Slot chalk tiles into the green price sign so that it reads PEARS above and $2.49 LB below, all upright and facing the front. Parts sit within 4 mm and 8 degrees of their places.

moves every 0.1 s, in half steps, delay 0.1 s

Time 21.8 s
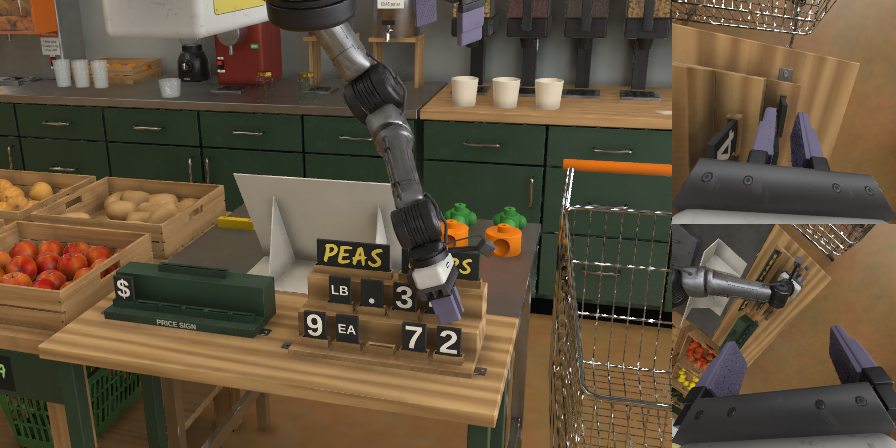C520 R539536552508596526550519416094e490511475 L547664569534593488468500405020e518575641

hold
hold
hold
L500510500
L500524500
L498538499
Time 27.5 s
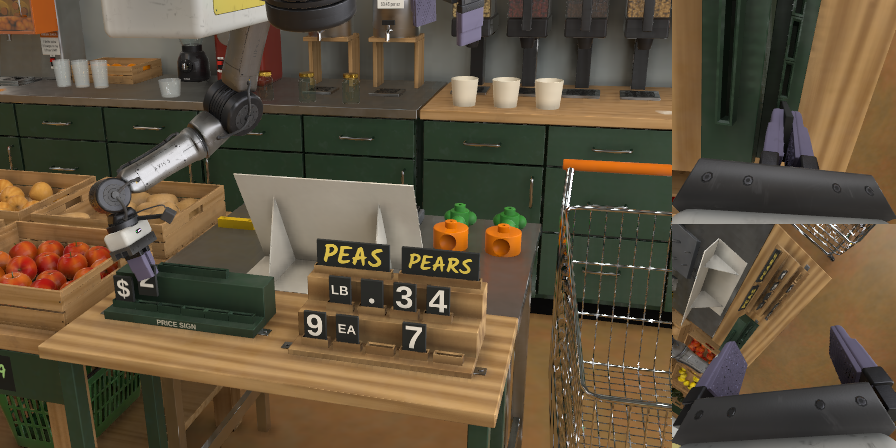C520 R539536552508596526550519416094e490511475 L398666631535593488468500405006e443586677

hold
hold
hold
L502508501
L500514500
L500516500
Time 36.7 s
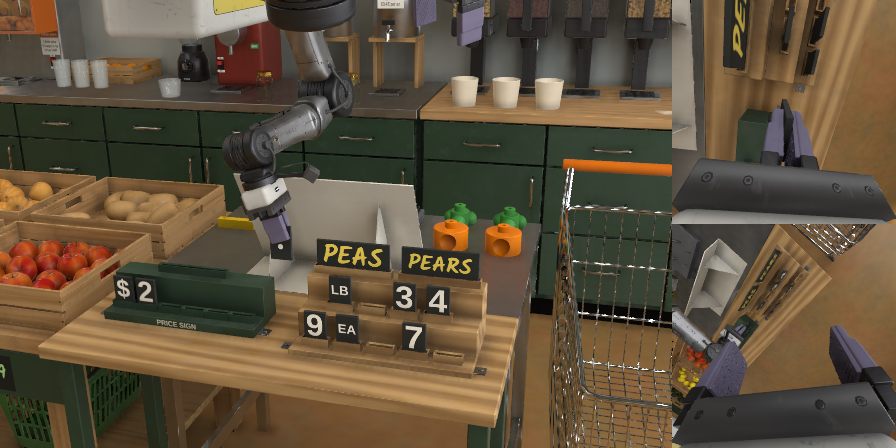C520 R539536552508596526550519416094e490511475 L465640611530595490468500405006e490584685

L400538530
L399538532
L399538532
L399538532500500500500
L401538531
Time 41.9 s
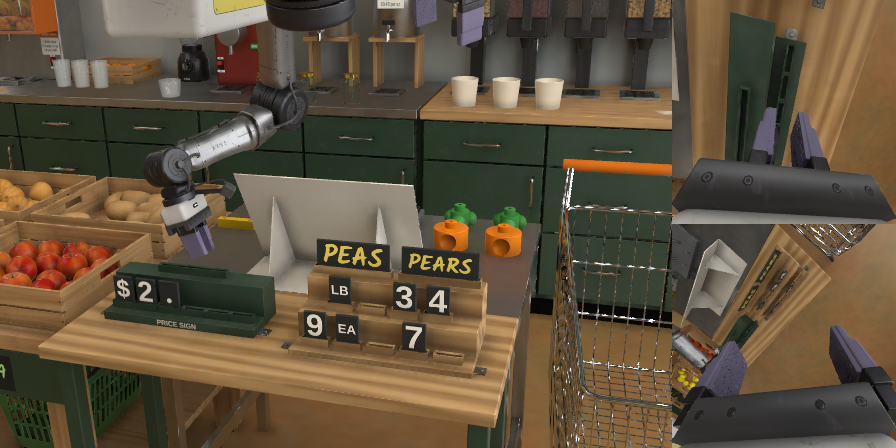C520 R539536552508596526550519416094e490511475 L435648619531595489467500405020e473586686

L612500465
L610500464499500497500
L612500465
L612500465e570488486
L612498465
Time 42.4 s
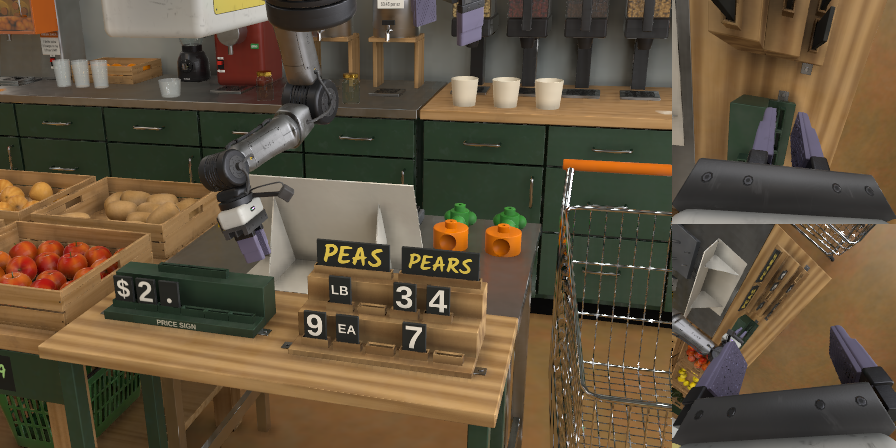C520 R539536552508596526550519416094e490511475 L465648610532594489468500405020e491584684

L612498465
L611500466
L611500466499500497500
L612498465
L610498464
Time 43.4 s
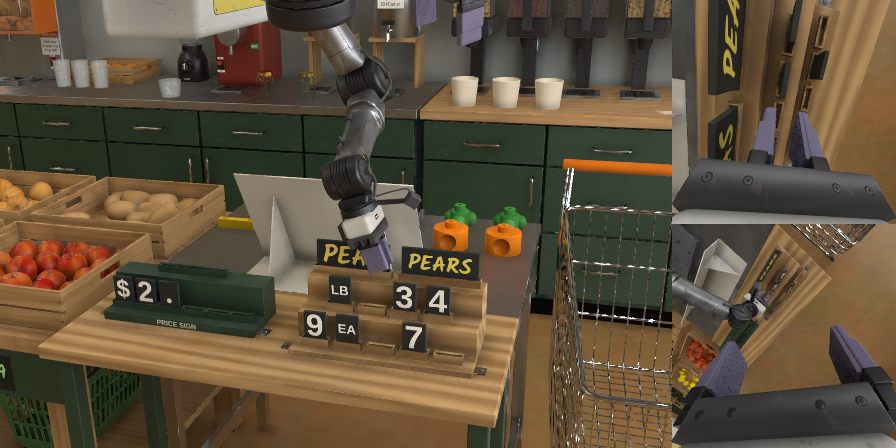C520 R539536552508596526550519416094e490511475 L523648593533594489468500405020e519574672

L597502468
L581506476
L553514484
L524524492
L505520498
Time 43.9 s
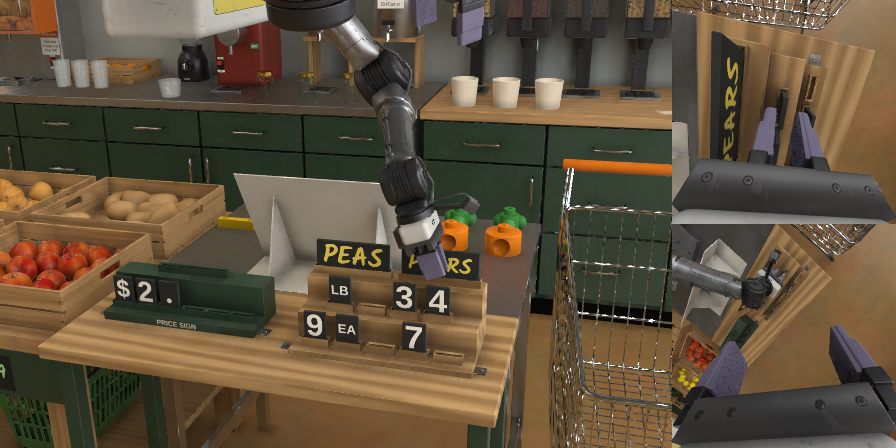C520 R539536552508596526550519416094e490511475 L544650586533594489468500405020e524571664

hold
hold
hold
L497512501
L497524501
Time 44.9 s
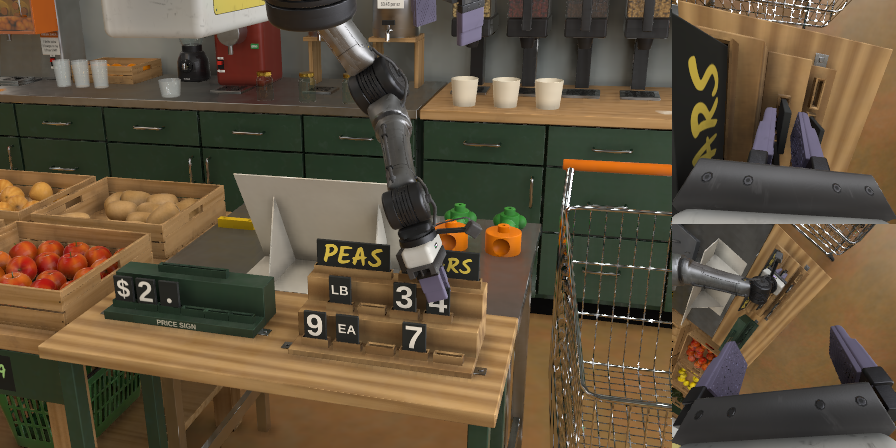C520 R539536552508596526550519416094e490511475 L544661586533594489468500405020e521574660

hold
hold
L503498499500498500480
hold
L500500500500500500500
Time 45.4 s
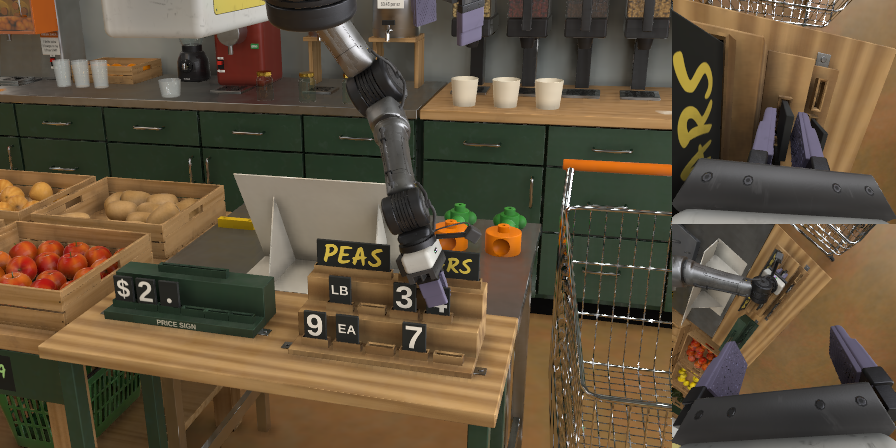C520 R539536552508596526550519416094e490511475 L544662586534594489468500405020e520575659

hold
hold
hold
hold
hold
L500486500
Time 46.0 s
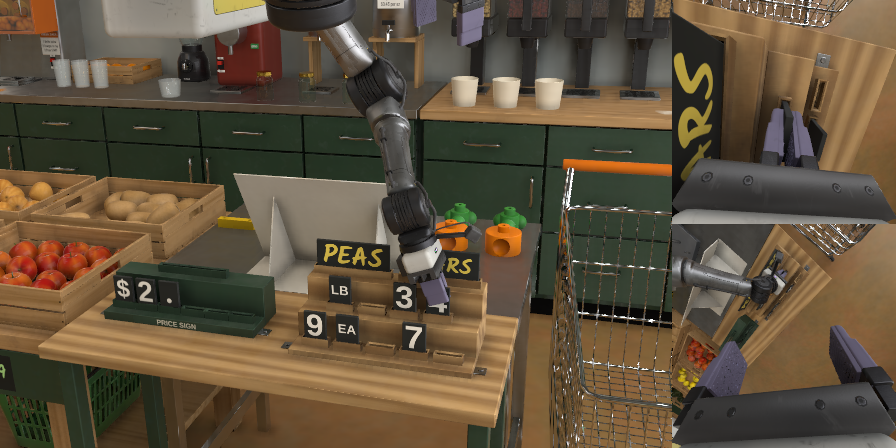C520 R539536552508596526550519416094e490511475 L544662586534594488468500405006e520575660

L498468499
L498444499
L496428500
L488418505
L479420507
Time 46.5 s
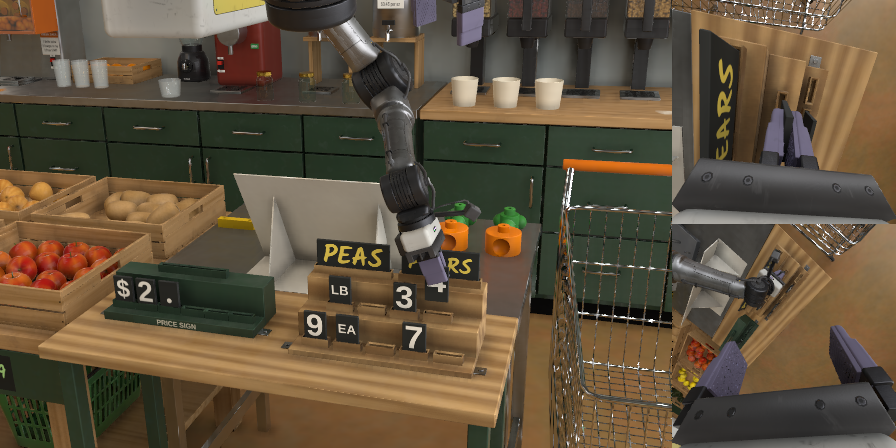C520 R539536552508596526550519416094e490511475 L543647586534593488468500405006e525571666

L466430510
L455442513
L446458518
L436472519
L424486522
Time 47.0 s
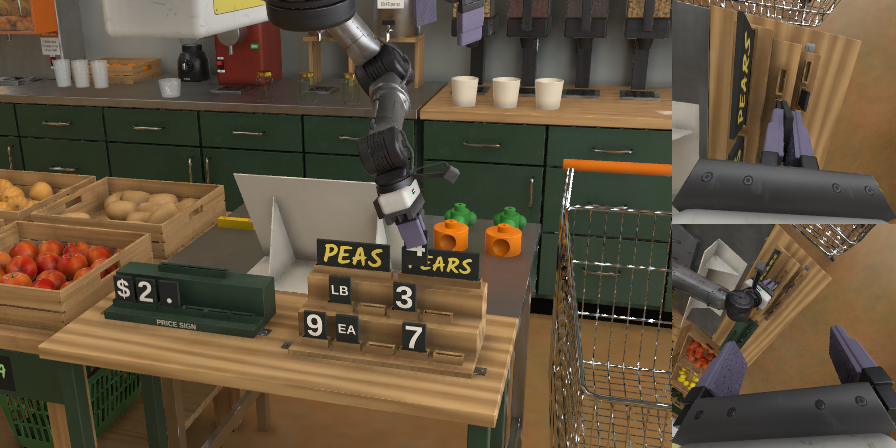C520 R539536552508596526550519416094e490511475 L531633590534593488468500405006e524570674

L412498527
L401512531
L396520533
L392524533
L391524534
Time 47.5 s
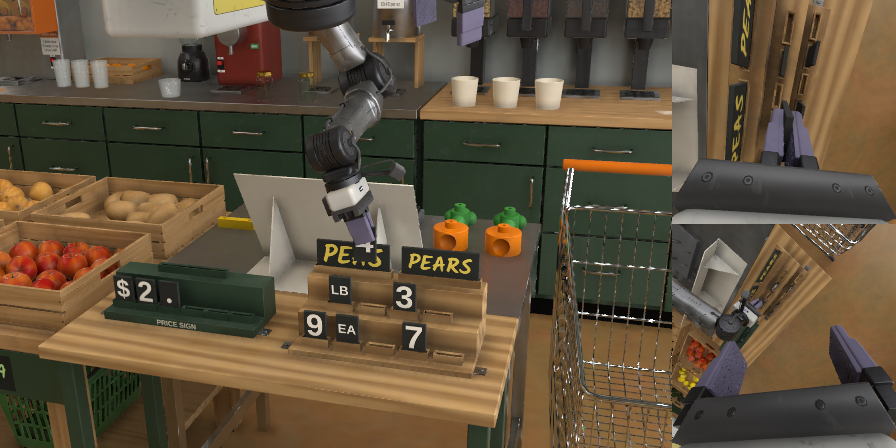C520 R539536552508596526550519416094e490511475 L505636598534593488468500405006e513576679

L393526534
L392526533
L392526533
L391524534
L392524533500502500500
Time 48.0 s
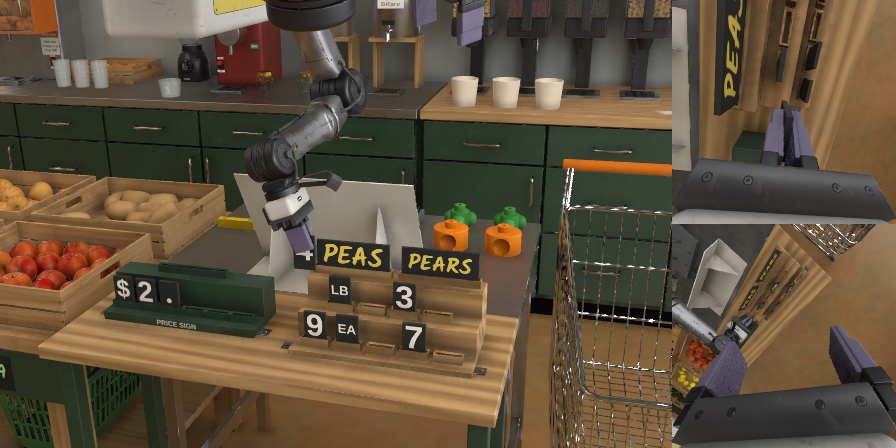C520 R539536552508596526550519416094e490511475 L477643606534593488468500405006e498582683

L391524534
L393526535e438516502
L391526534e437516500
L392528533e434514498
L393530534
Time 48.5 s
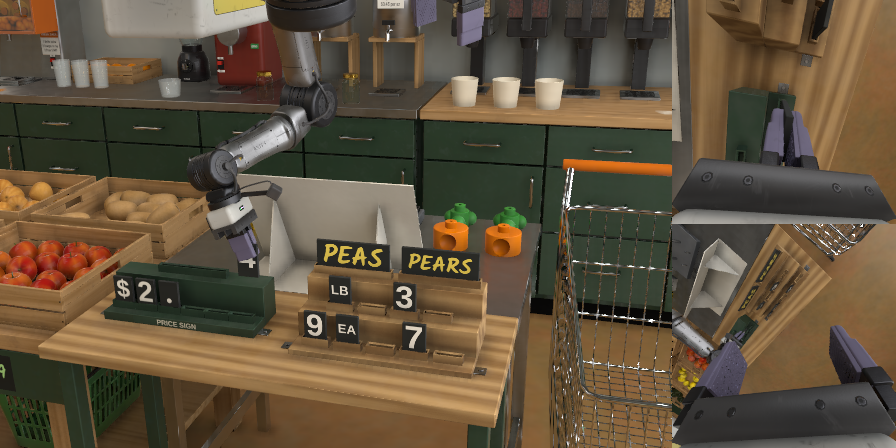C520 R539536552508596526550519416094e490511475 L448649615534593488467500406006e481587683

L396538533
L404544530
L420552525
L441554519
L466548510
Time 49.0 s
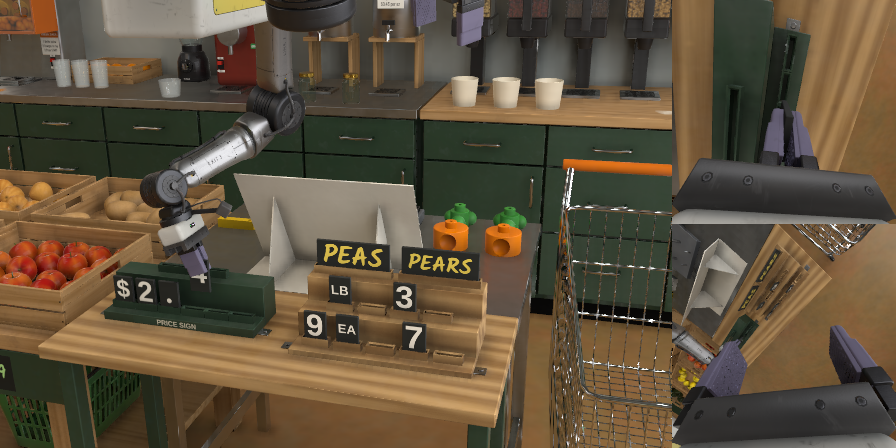C520 R539536552508596526550519416094e490511475 L425662622534593488467500406006e464588680

L485536504
L497520501
hold
hold
hold
L500506500
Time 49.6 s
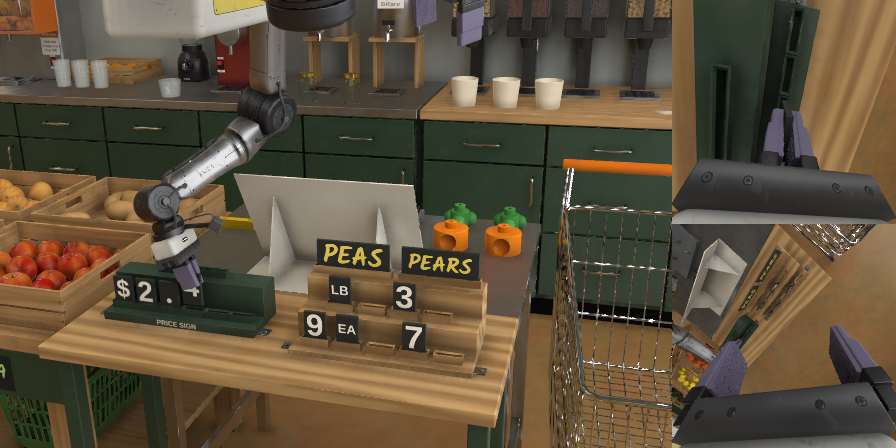C520 R539536552508596526550519416094e490511475 L423666622533594488467500406006e462589679

L499512502
L500516500
L500516500
L500516500
L500518500
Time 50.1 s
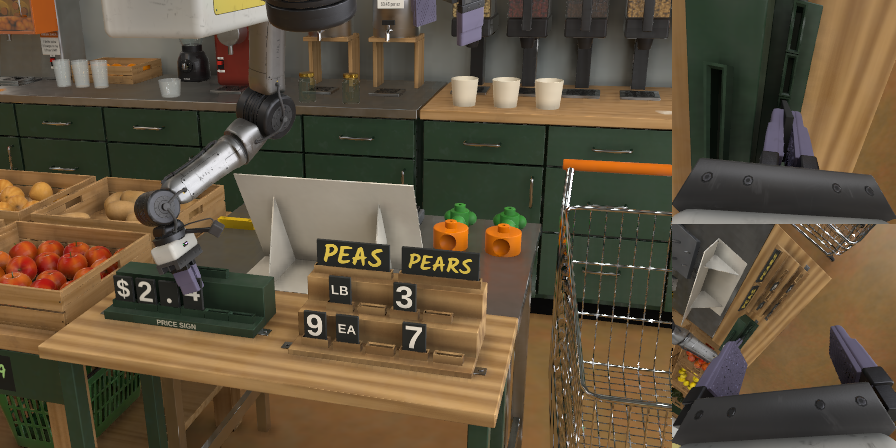C520 R539536552508596526550519416094e490511475 L423670622534593488467500406006e461589677

L500518500
L500514500
L500508500
hold
hold
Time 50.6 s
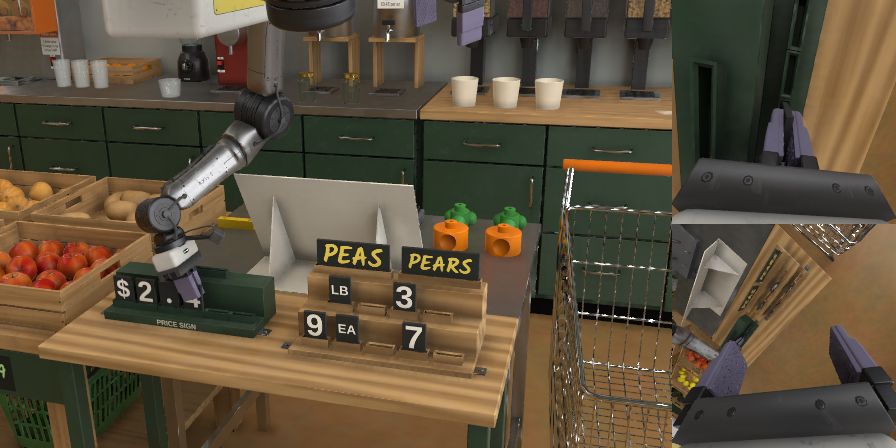C520 R539536552508596526550519416094e490511475 L423673622533594488467500406006e460589676

L500500500
hold
hold
hold
L500500500500500500514
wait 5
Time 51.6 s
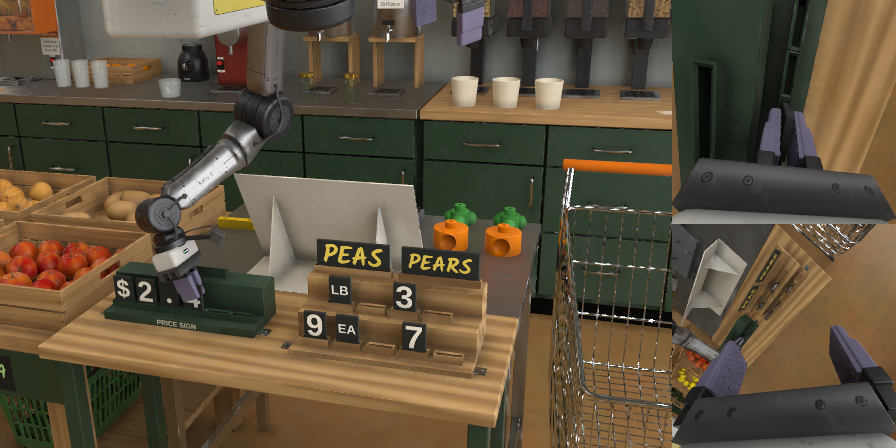C520 R539536552508596526550519416094e490511475 L423673622533594488467500406020e460589676

L500496500
L500484500
L500470500
L500454500
L504446500
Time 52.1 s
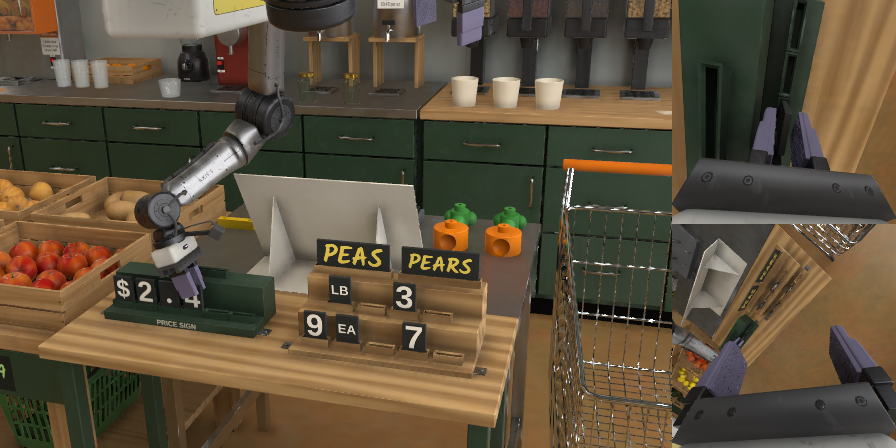C520 R539536552508596526550519416094e490511475 L423668622533594488467500406020e461589679

L513446493
L530458484
L556478470
L579494459502500501500
L594500451e562502480
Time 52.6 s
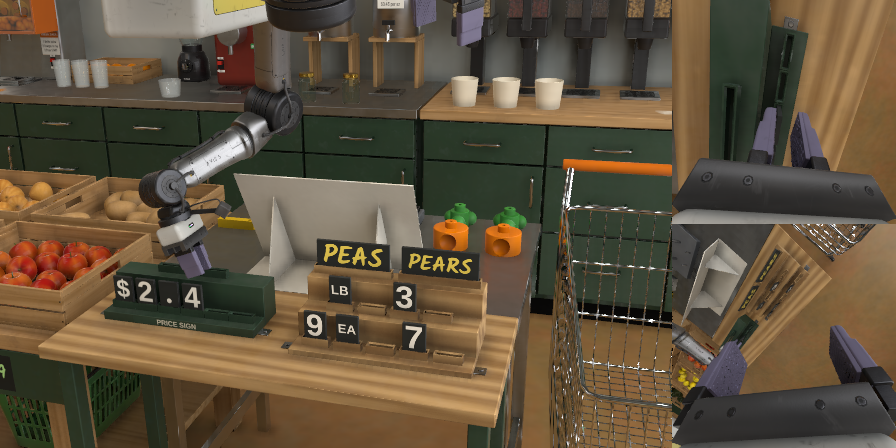C520 R539536552508596526550519416094e490511475 L431658618533594488467500406020e469588681

L599500447501500503500
L601500446
L599500447501498503500
L600500448
L601500446501500503500
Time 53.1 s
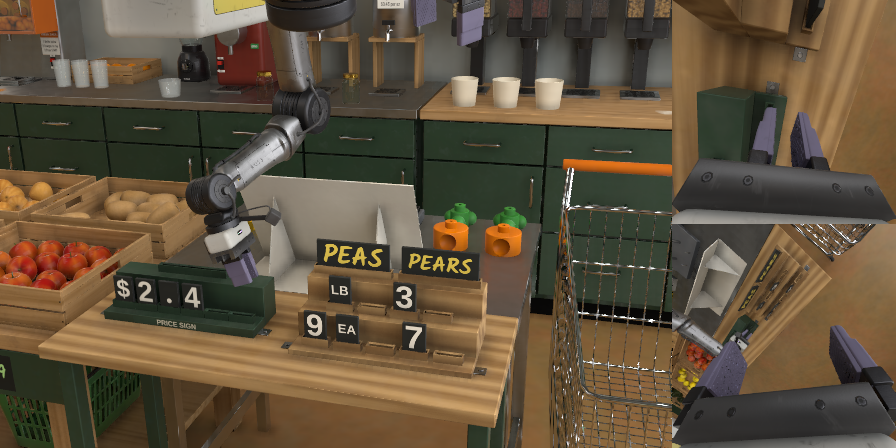C520 R539536552508596526550519416094e490511475 L457658604531594490468500405020e485588675

L601502446
L598506449
L586514454
L568522463
L540528478
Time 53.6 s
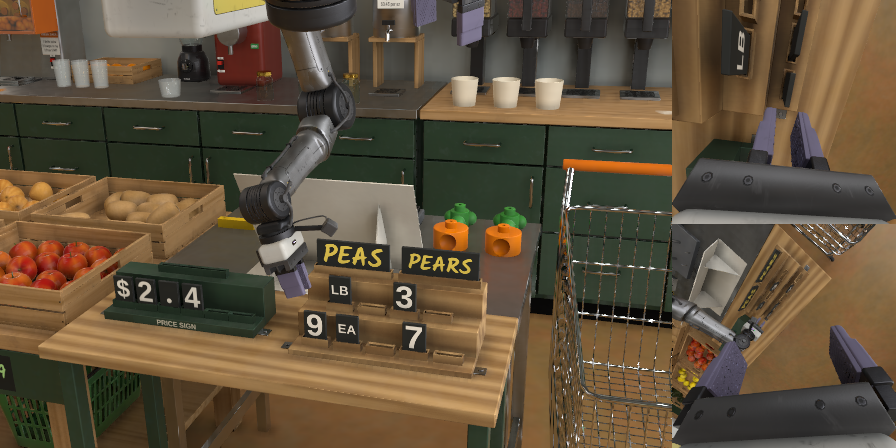C520 R539536552508596526550519416094e490511475 L482660592530595490468500405020e496586666

L515526492
L503516499
hold
hold
hold
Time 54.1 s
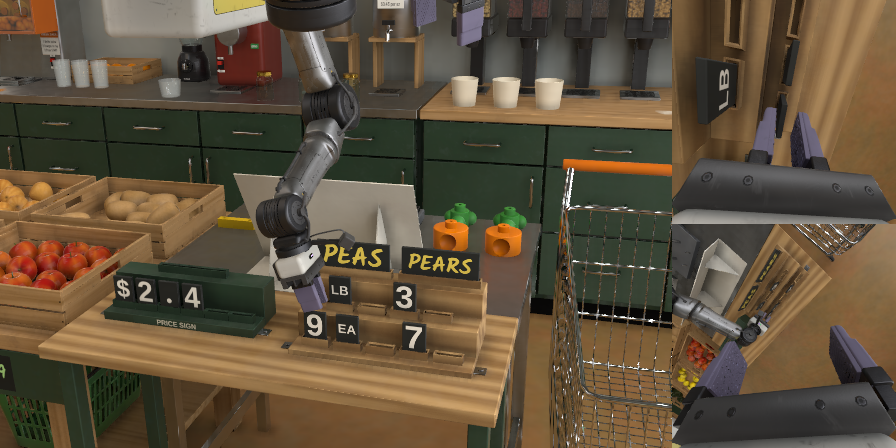C520 R539536552508596526550519416094e490511475 L486665590530595490468500405020e496586664

L499510502
L499522502
L499536502
L501544503
L500538500
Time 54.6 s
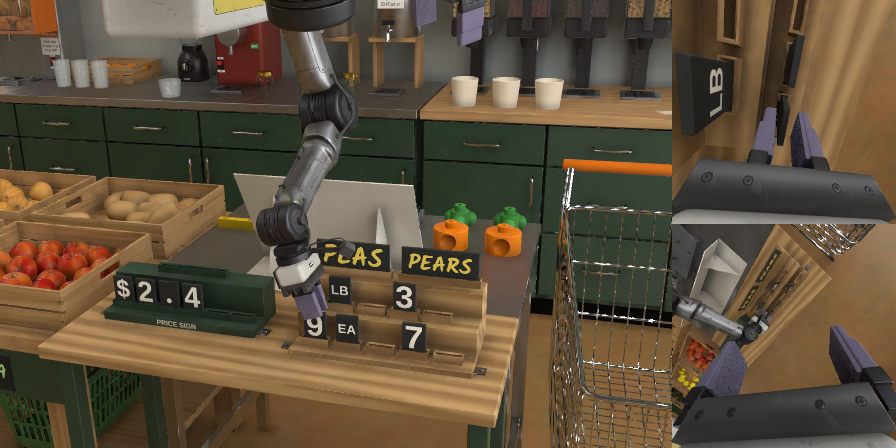C520 R539536552508596526550519416094e490511475 L486671590530595490468500405020e494587662

L500526500
L500514500499500502500
hold
hold
L500498500500500500480
hold
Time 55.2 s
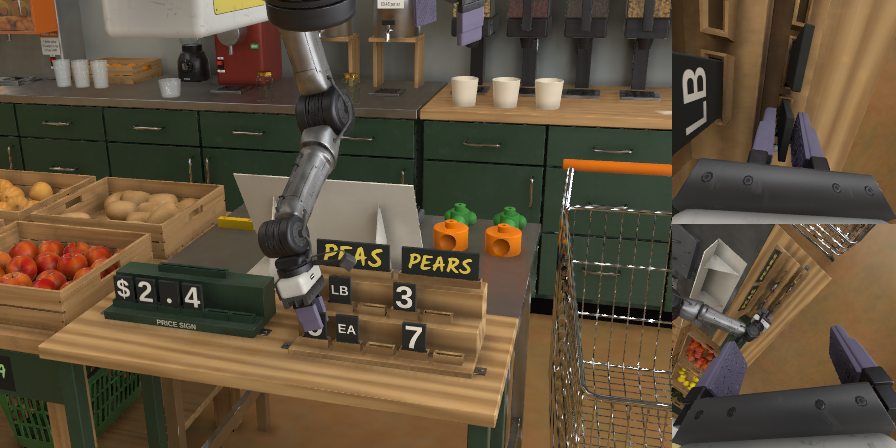C520 R539536552508596526550519416094e490511475 L486675590530595490468500405020e493588661

hold
hold
hold
hold
hold
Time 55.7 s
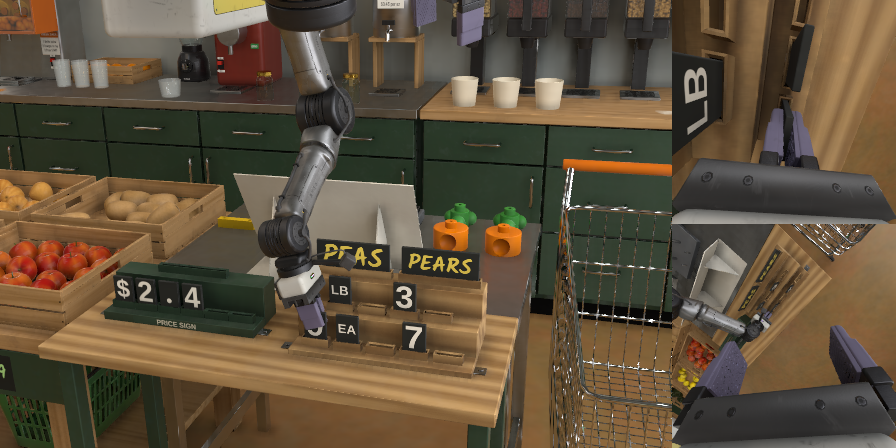C520 R539536552508596526550519416094e490511475 L486675590530595490468500405006e493588661

hold
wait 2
L500486500
L498470499
L494454504
L484446510e515494523
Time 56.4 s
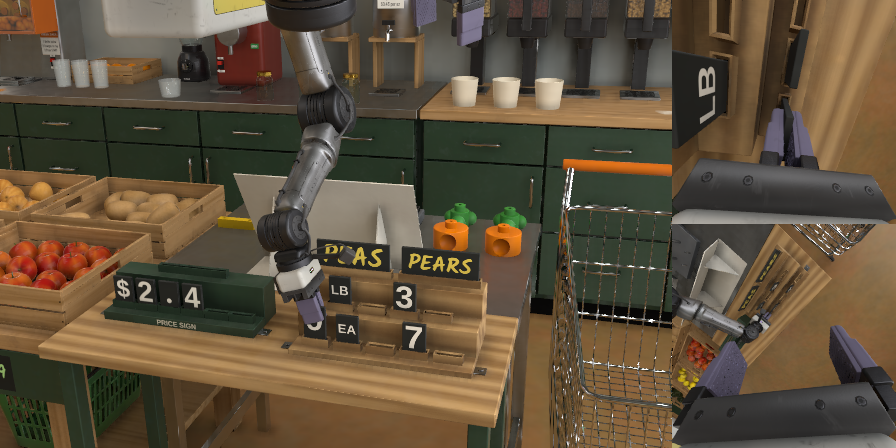C520 R539536552508596526550519416094e490511475 L485669590530595490468500405006e495587664

L462452521
L443464534
L418478546
L405490555
L400498557
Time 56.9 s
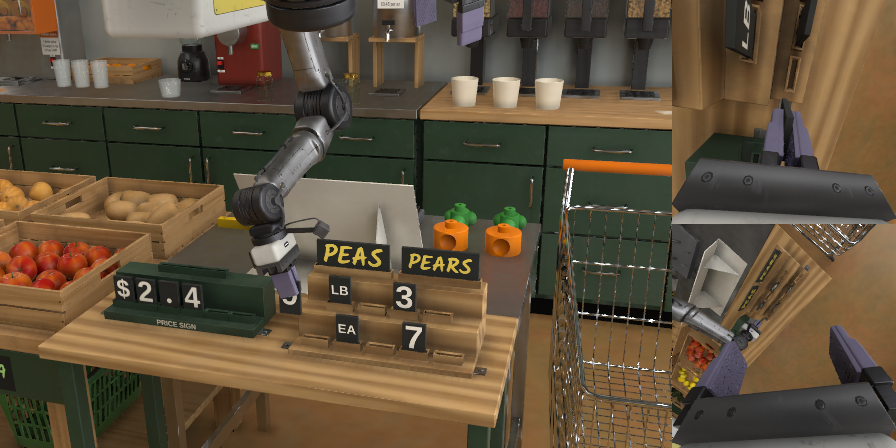C520 R539536552508596526550519416094e490511475 L469661600530595490468500405006e490587672

L398504556
L400506557
L401506555
L409510552
L422514544
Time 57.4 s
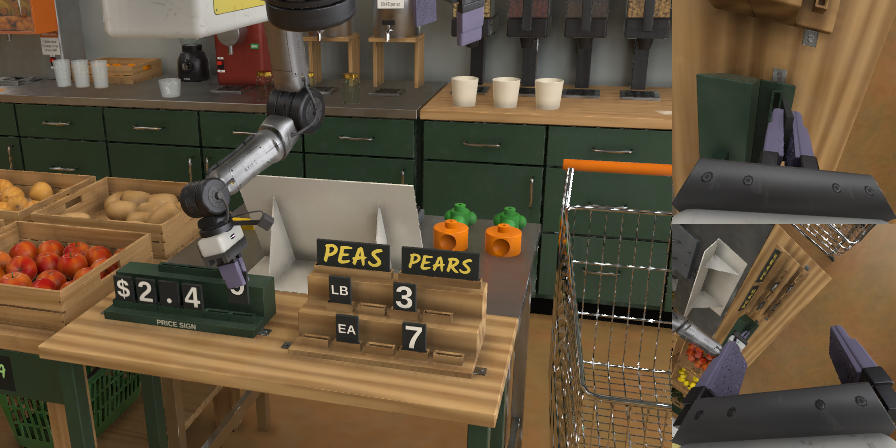C520 R539536552508596526550519416094e490511475 L443662614530595490468500405006e474588680

L449520530
L475524514
L494518504
hold
L500500500
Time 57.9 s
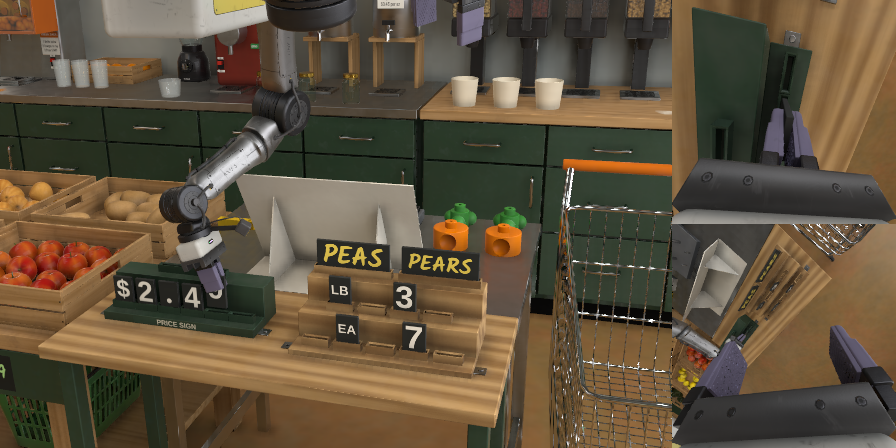C520 R539536552508596526550519416094e490511475 L436666618530595490468500405006e469588680

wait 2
L500506500e505502494
L499512502
L500516500
L499516502
L500516500
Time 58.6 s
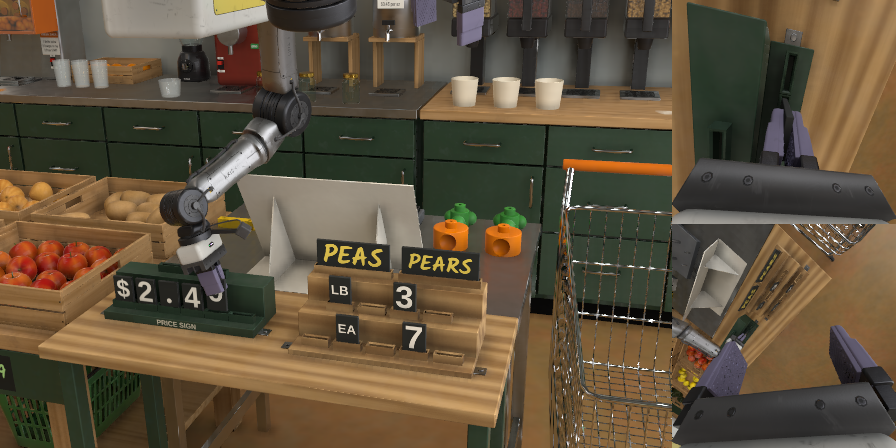C520 R539536552508596526550519416094e490511475 L436669618530595490468500405006e469589679

L500518500
L500516500
L500514500
L500508500
hold
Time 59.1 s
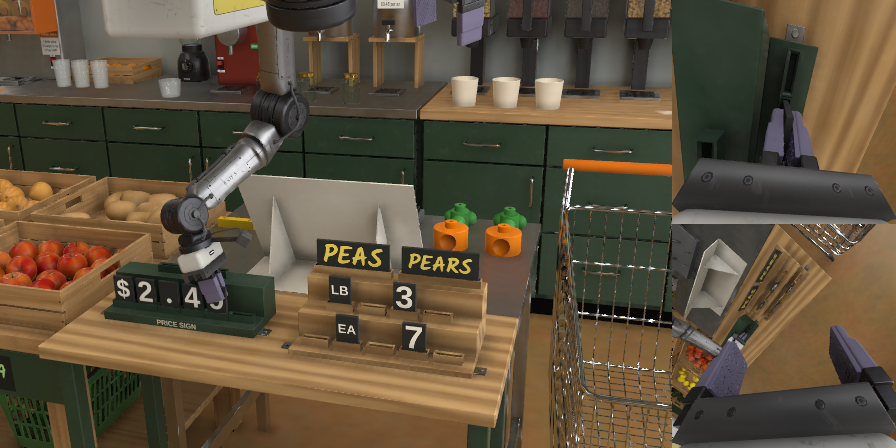C520 R539536552508596526550519416094e490511475 L436673618530595490468500405006e469589677

hold
L500500500
hold
hold
hold
L500500500500500500514
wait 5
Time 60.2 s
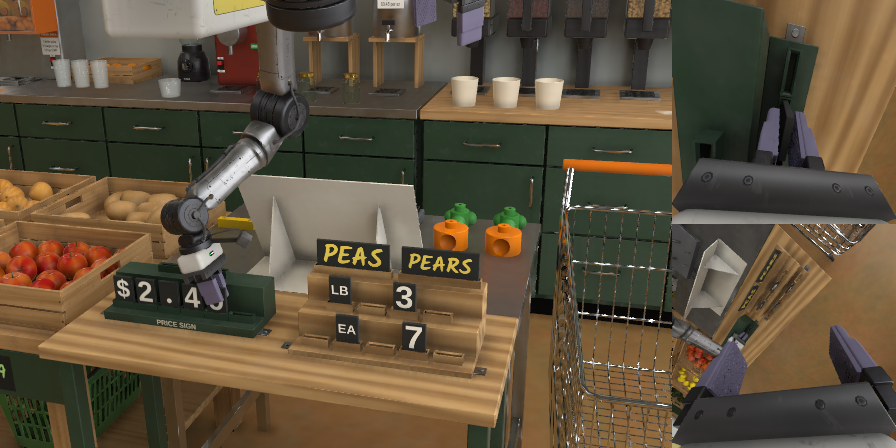C520 R539536552508596526550519416094e490511475 L436673618530595490468500405020e469589677

L500496500
L500486500
L500472500
L500456500
L504444500
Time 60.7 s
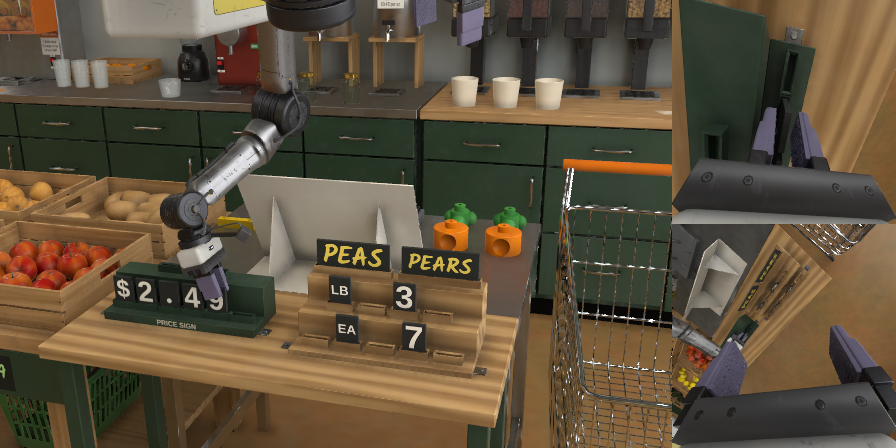C520 R539536552508596526550519416094e490511475 L436667618530595490468500405020e470589679

L515434496
L530434493
L550446485
L568464481
L589480475
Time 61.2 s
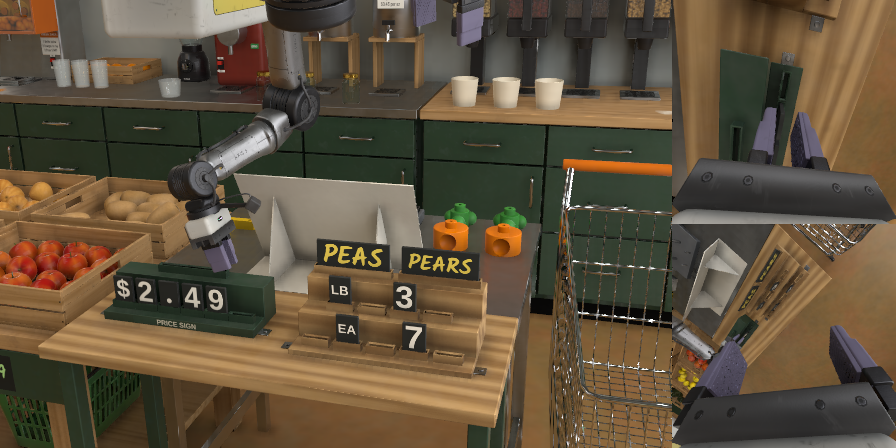C520 R539536552508596526550519416094e490511475 L445653615530595490468500405020e477587684

L598488474e565490495
L604490472
L605490470502500501500
L606492473
L604492472
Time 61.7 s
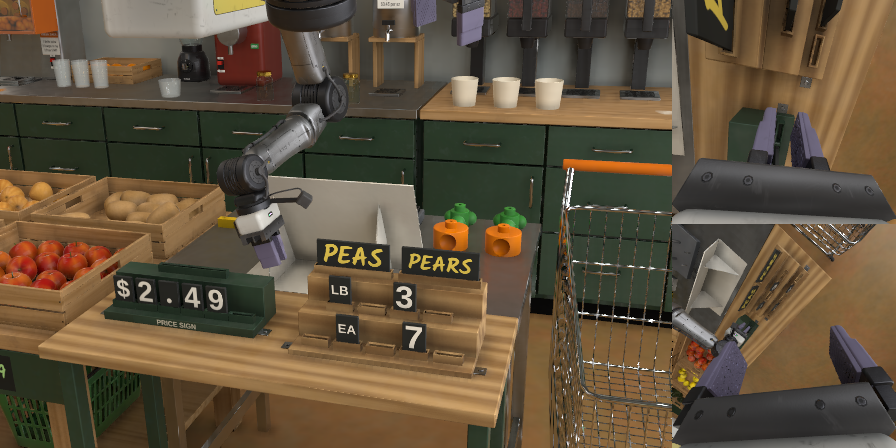C520 R539536552508596526550519416094e490511475 L472650608529595490468500405020e494583683

L604492472
L601492473
L590498476
L568508481
L539518489
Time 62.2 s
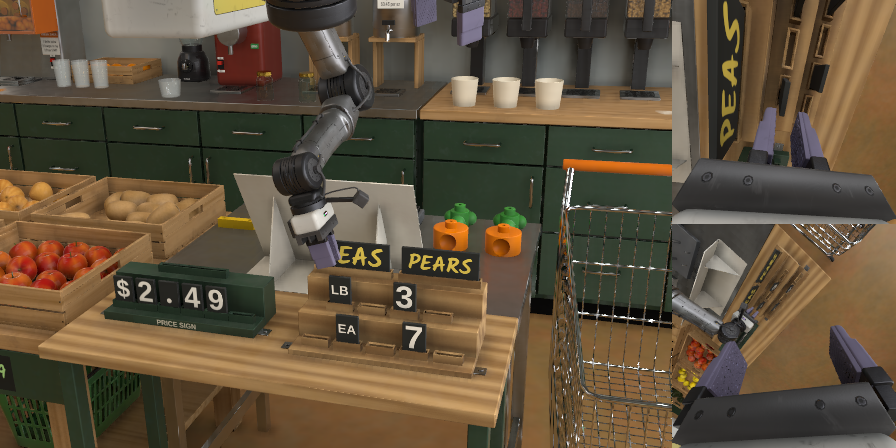C520 R539536552508596526550519416094e490511475 L496649602529595491468501405020e506579680

L516518495
L504512500
hold
hold
hold
L500510500
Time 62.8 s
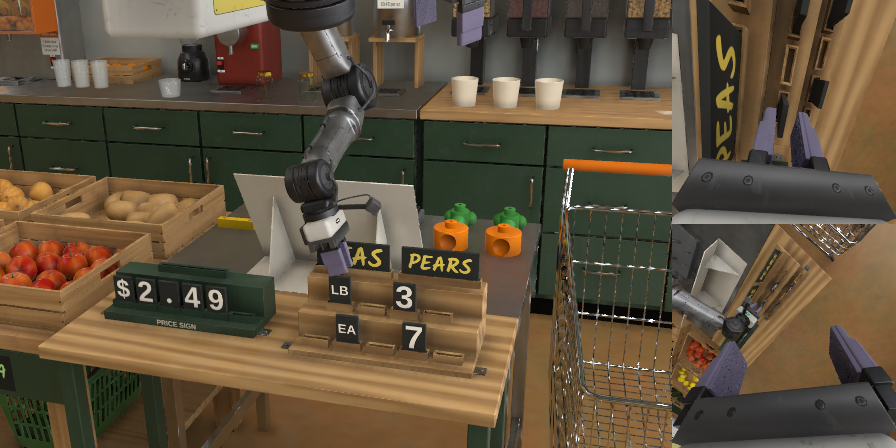C520 R539536552508596526550519416094e490511475 L498652602529595490468500405020e507579679

L500524500
L500538500
L500544500
L500538500
L498526499
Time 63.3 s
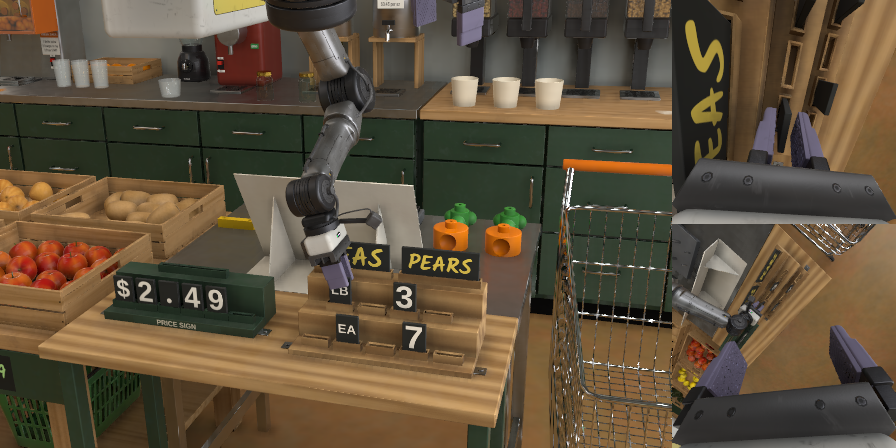C520 R539536552508596526550519416094e490511475 L499661602529595491468500405020e505581677

L500514500
hold
hold
L500498500500500500480
hold
hold
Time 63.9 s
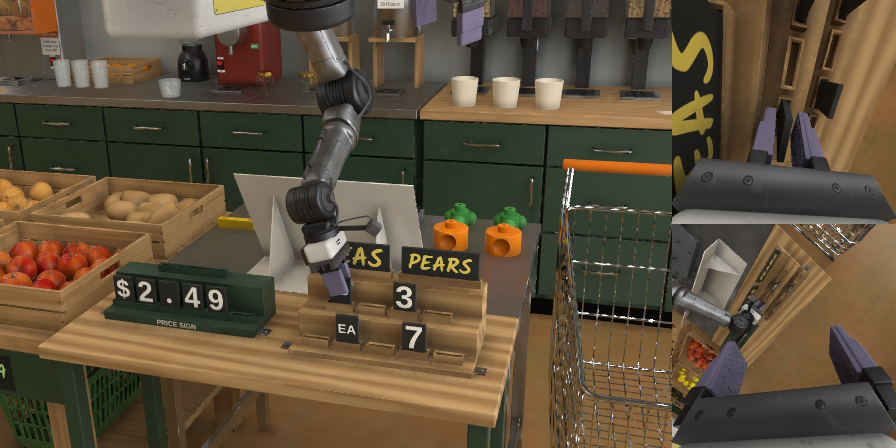C520 R539536552508596526550519416094e490511475 L498662601529595490468500405020e504581676

hold
hold
hold
hold
hold
L500488500
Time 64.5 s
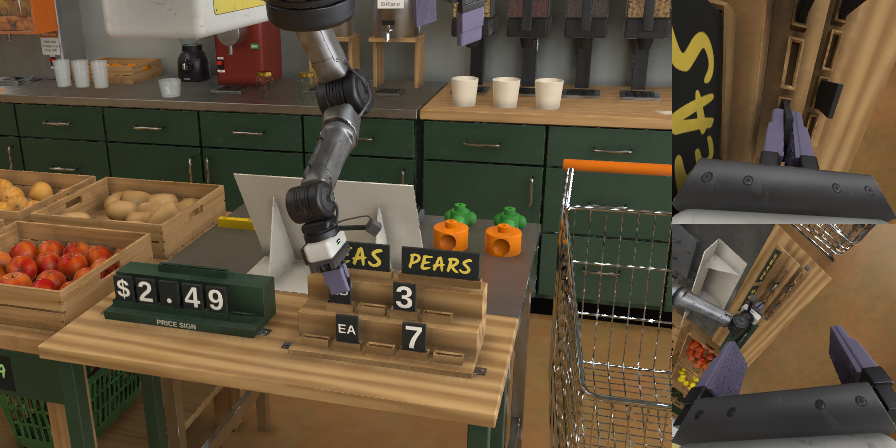C520 R539536552508596526550519416094e490511475 L499662602529595490468500405006e504581676

L499472502
L492454503
L482444504
L461452507
L441470515
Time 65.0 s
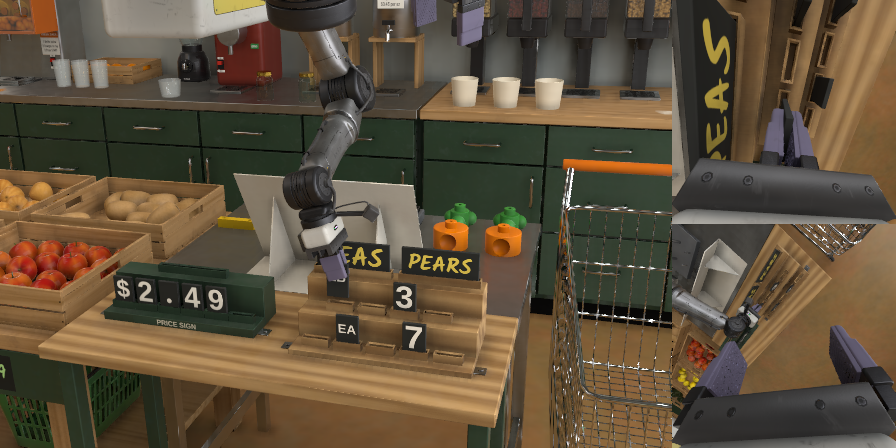C520 R539536552508596526550519416094e490511475 L496652602529595490468500405006e505580680

L416492520
L402508525
L395520526
L397528526
L397532526
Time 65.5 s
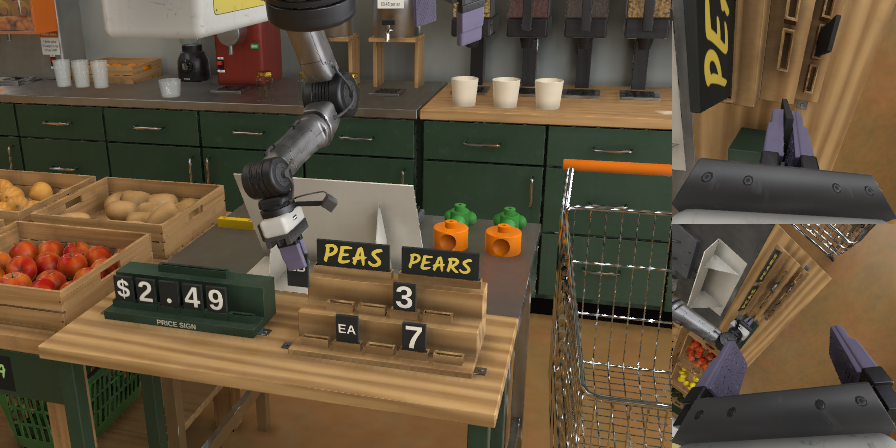C520 R539536552508596526550519416094e490511475 L473653608529595490468500405006e492584682

L398536525e443516494
L409540521
L427544517
L453540512
L479532505
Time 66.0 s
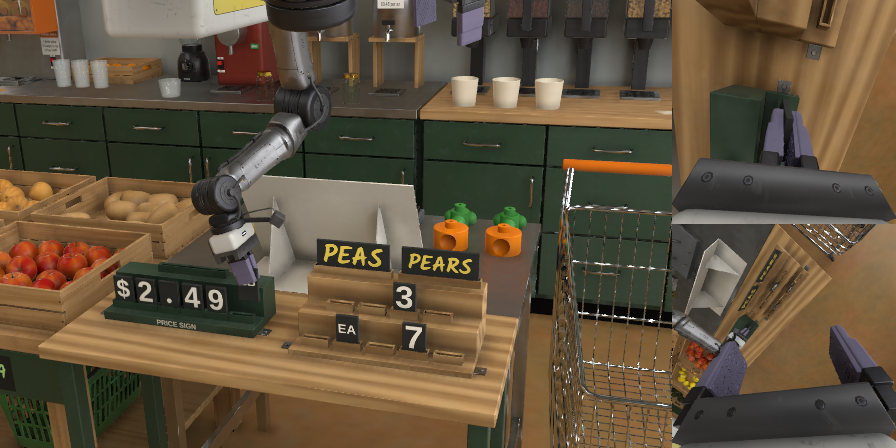C520 R539536552508596526550519416094e490511475 L451662613529595490468501405006e480587680

L496518503
L500506500
hold
hold
L503506499
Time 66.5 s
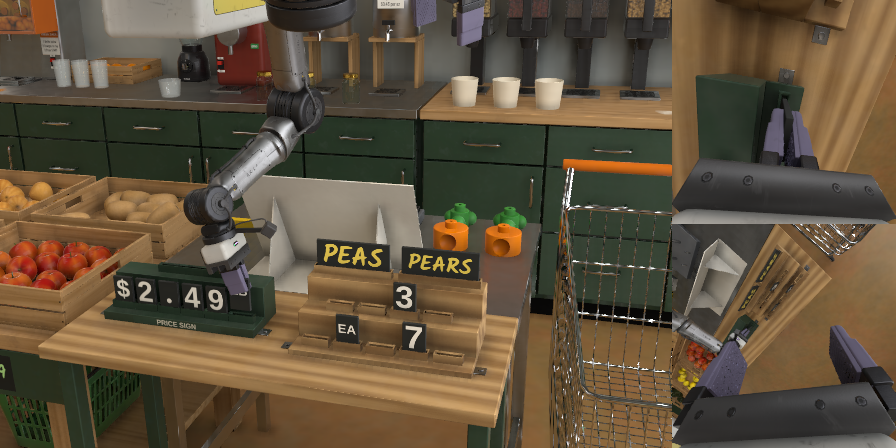C520 R539536552508596526550519416094e490511475 L448666614529595490468500405006e477588679

L503514499
L501516498
L498516499
L499516502
L500518500
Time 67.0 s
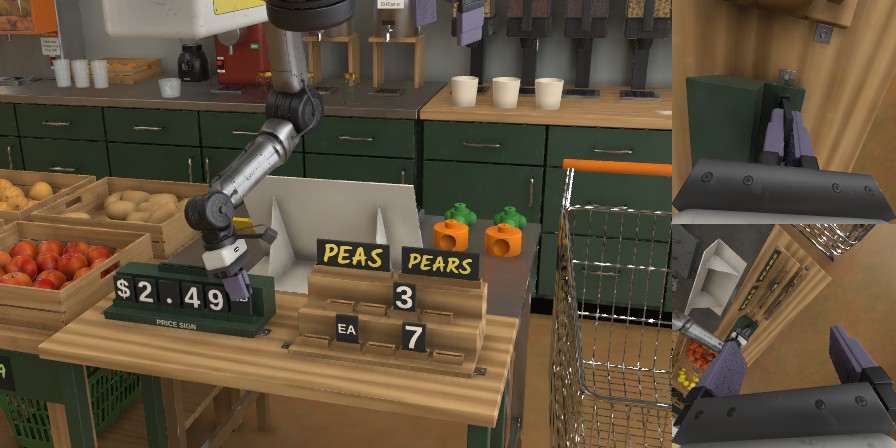C520 R539536552508596526550519416094e490511475 L449670613529595490468500405006e476589678

L500516500
L500514500
hold
hold
L500502500500500500514
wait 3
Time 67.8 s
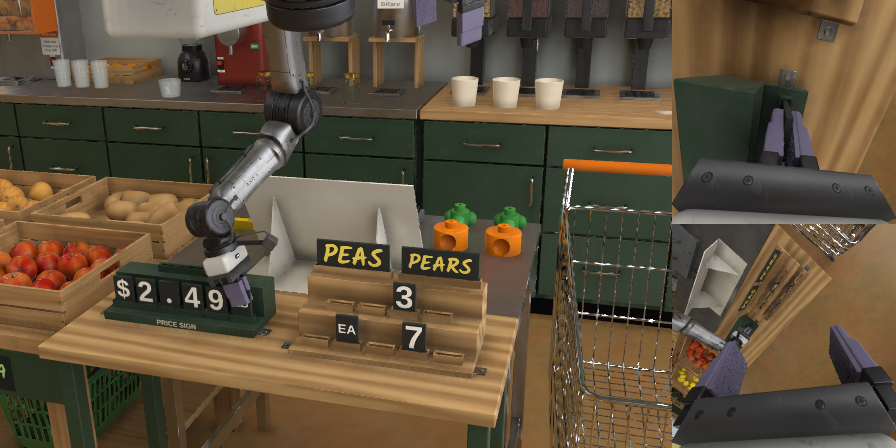C520 R539536552508596526550519416094e490511475 L449673614529595490468500405006e476589677

hold
hold
L500498500
L500486500
L500472500
